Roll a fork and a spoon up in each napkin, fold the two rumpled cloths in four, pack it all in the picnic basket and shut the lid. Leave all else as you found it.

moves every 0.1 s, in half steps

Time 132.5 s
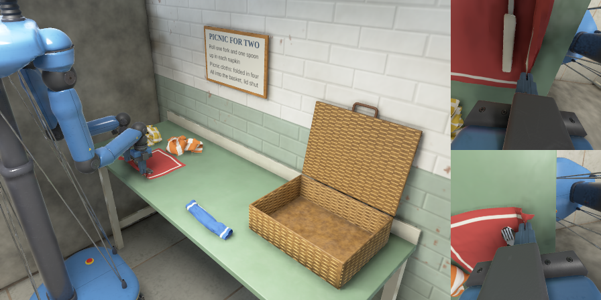C528 R389727626494600495425492434002e353672558 L360728660494600495426492434002e288672636

R511486508493500507500 L511488510493500507500
R513490510493500509500 L512490512493500507500
R514492512491500509500 L512492512493500509500
R514494512491500509500 L512492512492500511500
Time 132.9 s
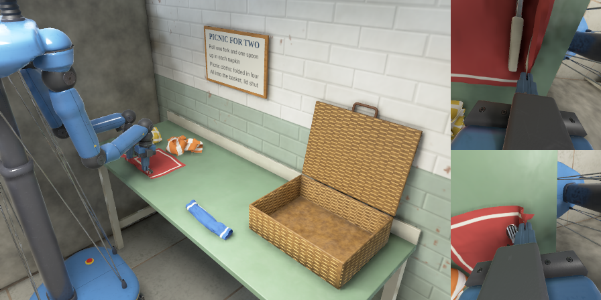C528 R391725628488599489426484435002e358671565 L362726662488599490426484434002e295671639

R514494512490500511500 L514494512490500511500
R514494512490500511500 L514494512490500511500
R514494512493500509500 L512494512492500511500
R514498512493500509500 L513498510492500511500
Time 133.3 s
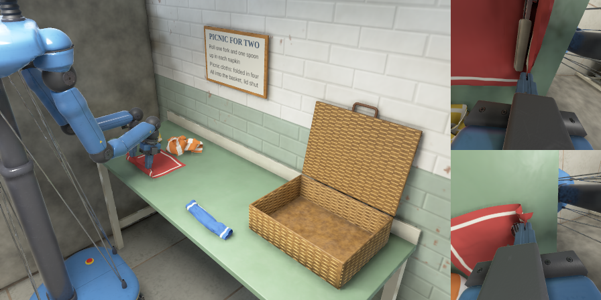C528 R395724631480596482428473436002e363669573 L366725665479596482429472436002e304668644

R514502512490500511500 L511500510490500511500
R515504510490500511500 L510502512491500509500
R512506512490500511500 L510504512491500509500
R512506512490500511500 L511504510492500511500
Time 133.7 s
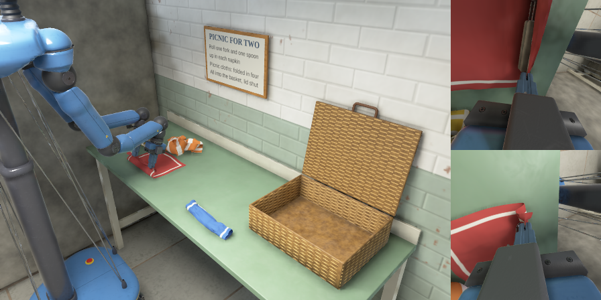C528 R398725634472592475431462439002e370666581 L368726667472593475431462438002e312665648

R515506510493500509500 L511504510492500511500
R513510510493500509500 L511508510493500509500
R511512510493500507500 L511510510493500507500
R511512510493500507500 L509510507493500507500
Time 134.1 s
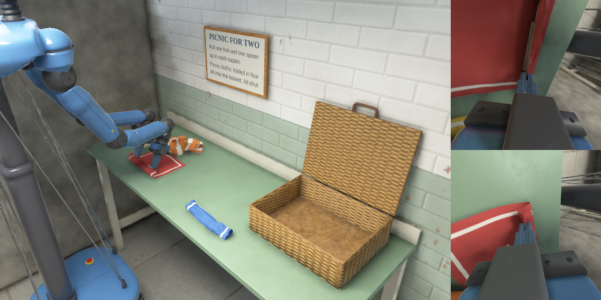C528 R401728636466589469433454441002e375661589 L371728669465589469434454441002e320661653

R509512507493500507500 L507510507493500507500
R507508505 L505508507495500505500
R504504503498500502500 L503504505
hold
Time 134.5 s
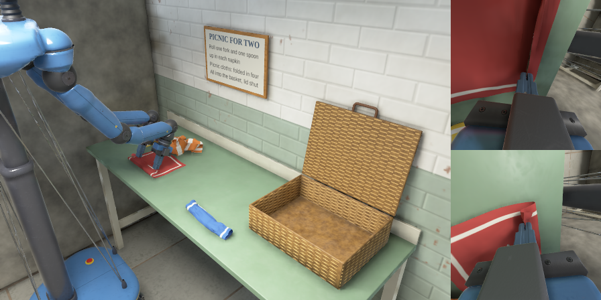C528 R402729637463587467435450443002e379657594 L372729670463587467436450442002e325657656

hold
hold
L500500500500500502500
R502500500
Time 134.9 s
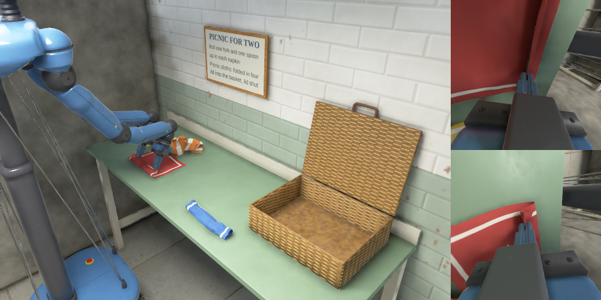C528 R402729637463587467435450443002e379657594 L372729670462586467436450442002e325656656

hold
hold
R500500500500500502500 L498500500
R502502502 L500502502
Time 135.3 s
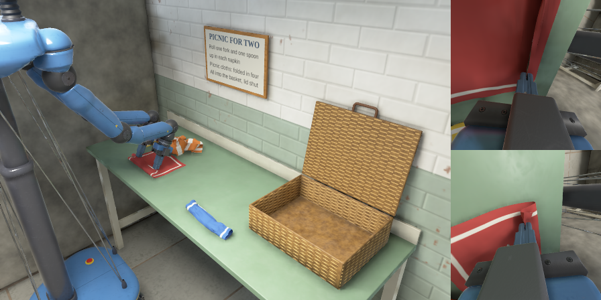C528 R402729637462586466435449443002e380657594 L372729670462586467436450442002e325656656

R504504503498500502500 L502504502498502502500
R506506503497498504500 L505506505495502503500
R505506505497498504500
R504504503 L504502503
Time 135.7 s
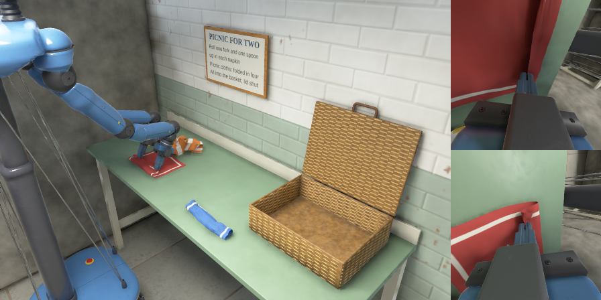C528 R403731639460585465437447444002e383653598 L373731671461585465436447444002e329654658

hold
hold
L498500500
hold
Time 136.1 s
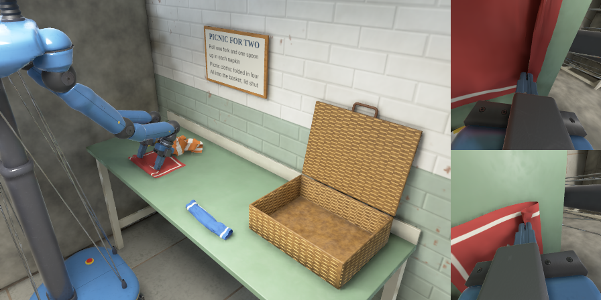C528 R403731638461585465437447443002e383653598 L373731671461585465436448444002e329653658

hold
hold
R500500500500500502512 L500498500500500500512
L498498500
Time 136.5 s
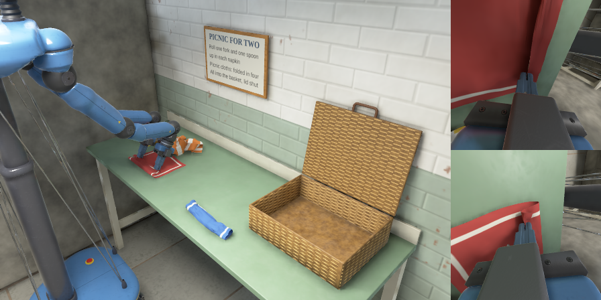C528 R403731639460585465437447444002e383653598 L373731671461585465436448444002e329653658

hold
hold
hold
hold
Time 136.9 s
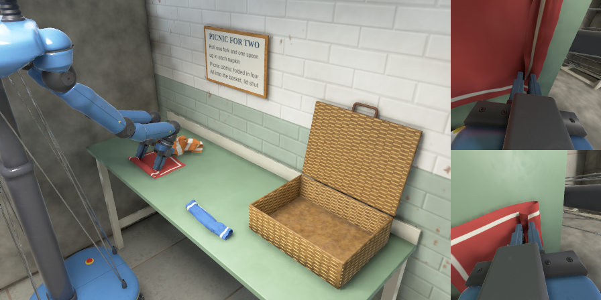C528 R403731638460584465437447444014e383653598 L373731671461585465436448444014e329653658

hold
hold
hold
R502498502500500498500 L502500502
R504498503 L503500505
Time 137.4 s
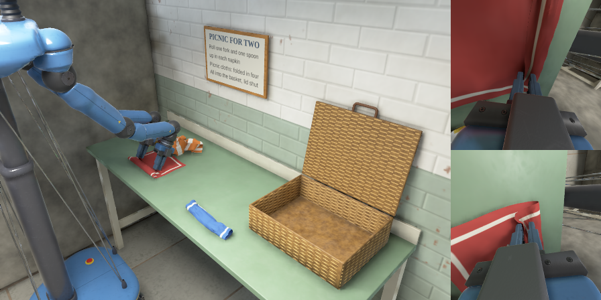C528 R403731639461585465437447443014e383653598 L373731672461585465436448444014e329653658

R507498507502500498500 L507498507
R509498509502500498500 L511498510502500498500
R514496514503500494500 L516496514505500497500
R518496517505502493504 L519494519505500495504
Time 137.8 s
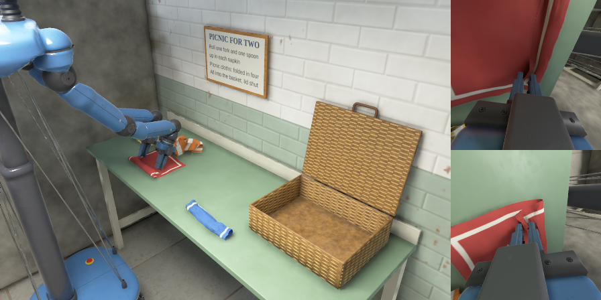C528 R405730641462586466436449443014e384651600 L376730674462586467436449443014e332651660

R521492521510502489500 L523492524508500489500
R527490524512500486508 L529492524512500486508
R530488527515500482500 L530490527517500482500
R532488529517500480500 L532488529517500480500
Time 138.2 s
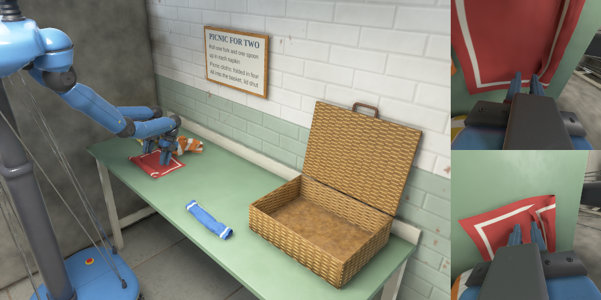C528 R412728647473593476430464438022e383653598 L383728680473593476430464438022e331652660

R534488529519500479500 L534488529517500478500
R536490532519500479500 L536488532519500479500
R536490532519500479500 L536492532519500479500
R534492529517500478503 L536492530519500479503
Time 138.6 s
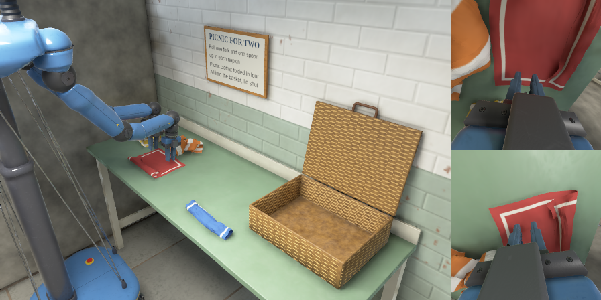C528 R420726654489599490426485435022e381655595 L391726687489599490426485435022e327654658

R530494527517500480500 L530494527517500482500
R525494522514500484500 L525494522514500484500
R516494514510500489500 L518494515510500489500
R511496510505500493500 L509496507505500493500
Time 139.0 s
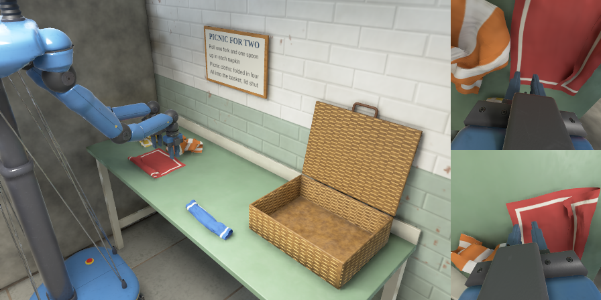C528 R425725658499600499425499434025e380657594 L396725692499600499425498434025e326656657

L503498505
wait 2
L500500500
hold
R502502500 L502502502
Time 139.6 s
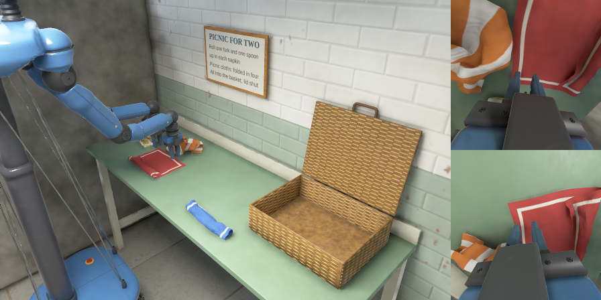C528 R425725659500600500425500434025e379657594 L396725692500600500425500434025e325656657

R506506501 L501506506
R510510501 L500510514
R512514502502498500500 L501514518
R514518502 L503518519
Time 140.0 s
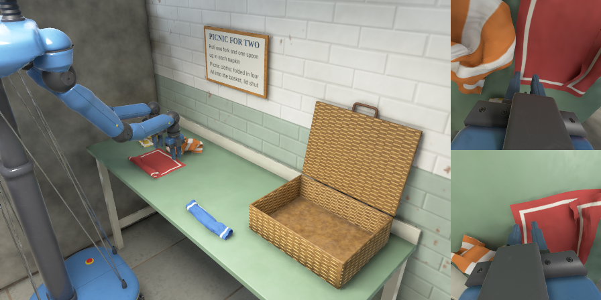C528 R427727659500600500425500434025e381656595 L396727695500600500425499434025e327655658

R514522502 L503520519502500500500
R510522501 L502522514
R506522499 L501522508
R502520498 L499520504
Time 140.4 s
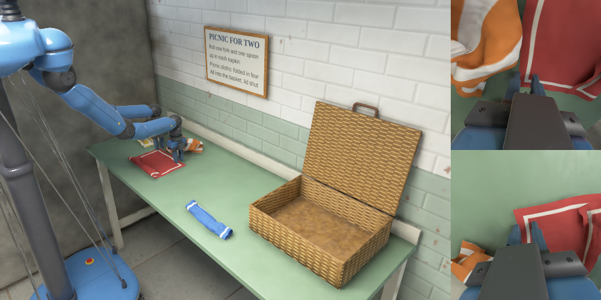C528 R430732659500600500425500433025e383654597 L397732698499600500425500434025e329652661

R500516500 L500514502
R500510502500500500500 L500510500
R500506500 L500506500
hold
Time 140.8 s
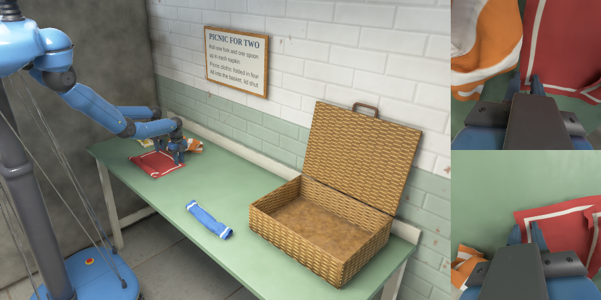C528 R430735659500600500425500433025e384653598 L397735698500600500425500434025e331651662

R500500500 L500500500
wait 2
R500500500
L500502500
R500502500 L500504500
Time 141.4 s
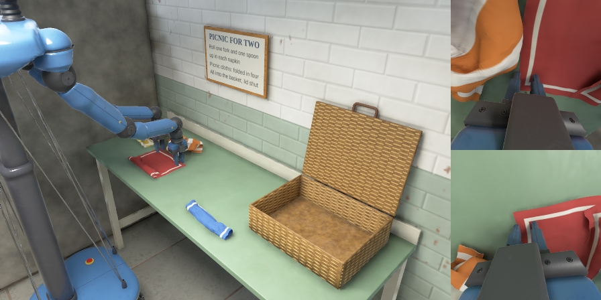C528 R430735659500600500425500433025e384652598 L397735698500600500425500434025e331651662

L500504500
R500502500 L500506498
R500502500 L500506498
R500502500500500500496 L498506500500500500496
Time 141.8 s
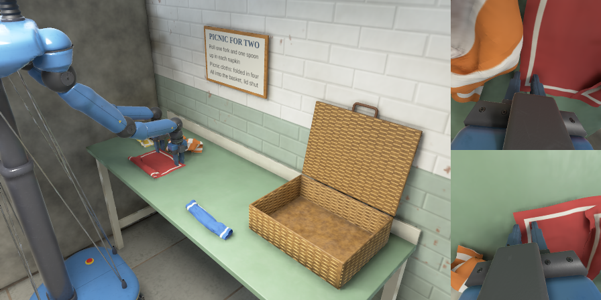C528 R430736659500600500426500433025e385652598 L397736698500600501425500434025e331650662

R498504498 L496504497
hold
R497504495 L495506495500500500496
R495504495500500500496 L495506495500500500496
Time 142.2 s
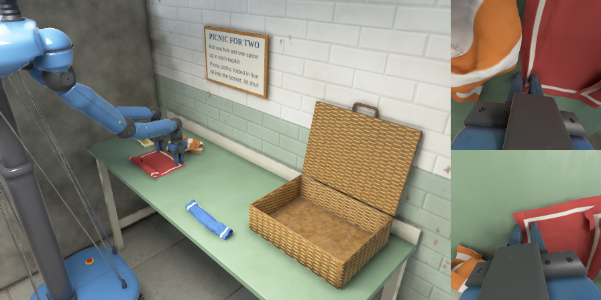C528 R430736659500600501425501433017e384653598 L396736698500600501425501434017e330651661

R493506493 L493506495500500502496
R495506495500500502496 L493504495500500502496
R495506495 L495506495500500500496
R495506495500500500497 L495506495500500500497
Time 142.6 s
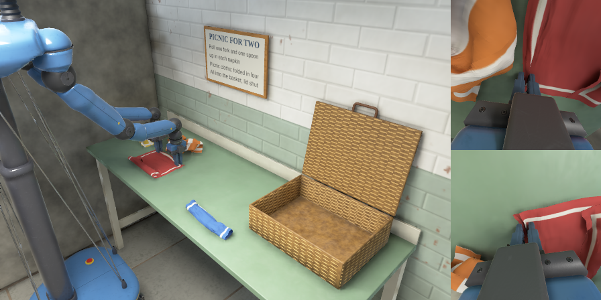C528 R429736658500600501425500433013e383654597 L396736697500600501425501434010e329652661

R495506495 L495506495498500502497
R495506495498500500497 L495506495
L494506497500500500497
R498506498500500502497
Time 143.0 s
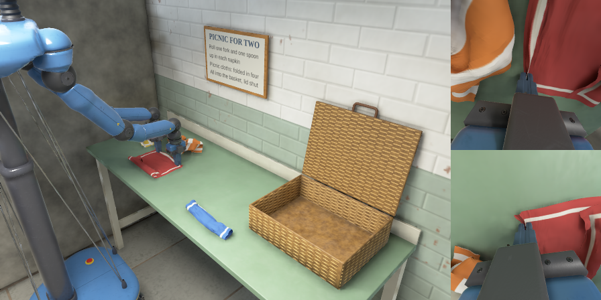C528 R428736658501600501426501433002e382655596 L395736697500600500425501434002e328653660

hold
hold
R497502495 L496502497
R495496495 L494496497500500502505
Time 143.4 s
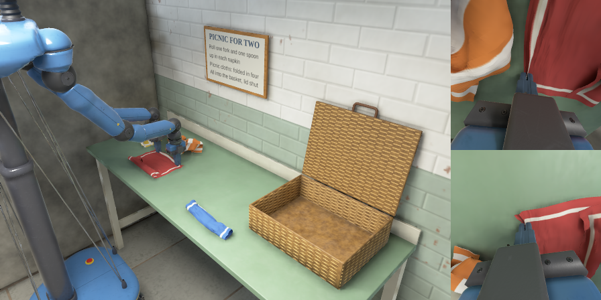C528 R428736658500600501426500433002e382655595 L395736696500600500425500434002e328654660

R495486495498500500505 L493486495
R495478495 L491476493
R491472493 L488472488
R489468490 L486468488
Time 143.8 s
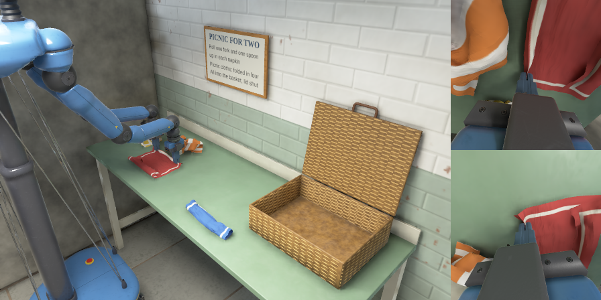C528 R426731656500600500426500433002e380657593 L393731694500600500425500434002e324657657

R486466488502502498500 L484466486500500498500
R480462483503502496500 L480462483503500496500
R479460481503500496500 L477460480503500496500
R477460478503500496500 L475458478503500496500
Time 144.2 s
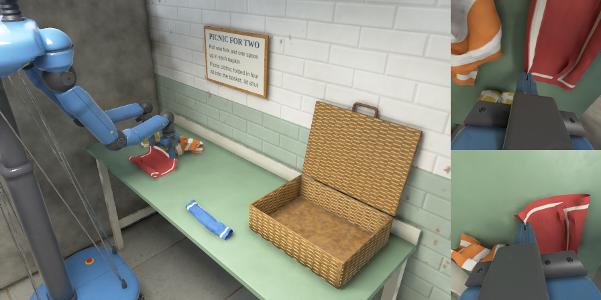C528 R422722653503600502425504434002e375662587 L388722691503600502425503434002e317662653

R475460476505500495500 L475458478505500495500
R475458478505500495500 L477460478505500495500
R475460478503500494500 L475462478505500497500
R475464478503500494500 L473464478505500497500
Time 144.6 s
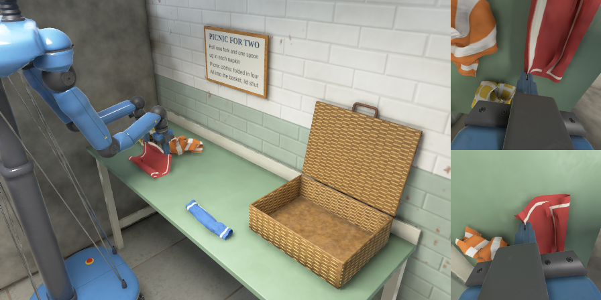C528 R417713647507600506425509434002e369666579 L382713686506600506425509434002e309666648

R471468476505500495500 L472468474505500495500
R468472471507500495500 L470472471505500493500
R466476469507500493500 L466474471507500493500
R466476469505500493500 L464476470507500493500
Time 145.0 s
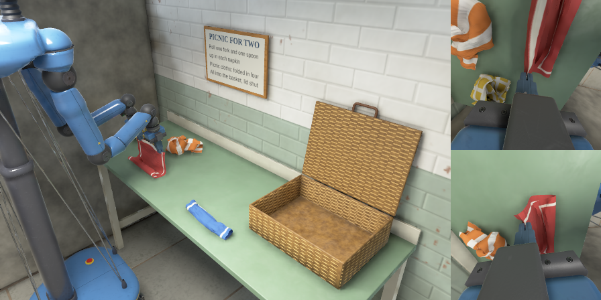C528 R409707641512599511426516435002e362670571 L375706679512599511426516435002e299670642

R466478471505500493500 L466478469505500493500
R466480471505500493500 L466480469505500493500
R466484471505500493500 L466484471505500495500
R466490471505500495500 L466490471505500495500
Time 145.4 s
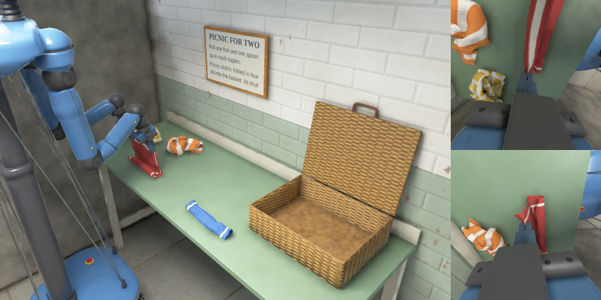C528 R402702634518597515427523436002e355672561 L368702672517597515427523435002e289672637

R466498469505500497500 L466498471505500497500
R466504469 L466506469502500498500
R466508471502500498500 L468508469502500498500
R466510473 L468510471
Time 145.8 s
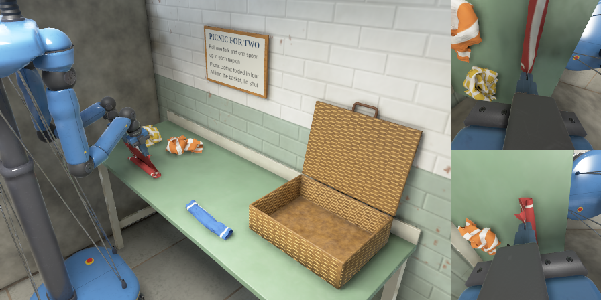C528 R394704628519597517428526436002e350672551 L360703666519597517428526436002e278672633

R468514473 L468514473
R472520474 L469518475
R473524476498500502500 L473524476498500502500
R477528478495500503500 L475530478495500503500
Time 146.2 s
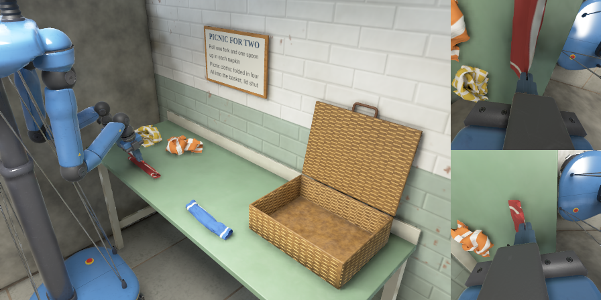C528 R388708622519597516427525436002e346672542 L354708660518597516428524436002e270672631

R477530480495500505500 L477530480495500503500
R477532480497500506500 L479530481495500505500
R480532483495500505500 L481532481495500505500
R484532486495500505500 L484532486495500505500
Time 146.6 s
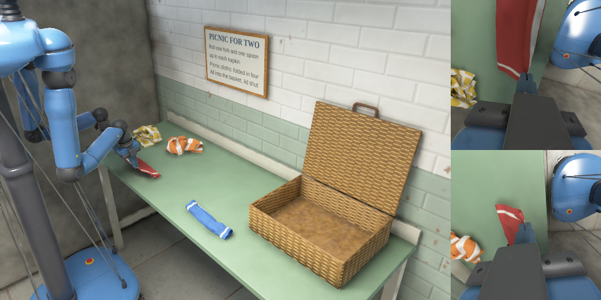C528 R383715618515598513427519435002e344671538 L349715656514598513427519435002e265671630

R488532488495500505500 L488532488495500505500
R489532490495500505500 L489532490495500505500
R491532491495500507500 L491532493495500507500
R491532491495500507500 L491532493493500507500
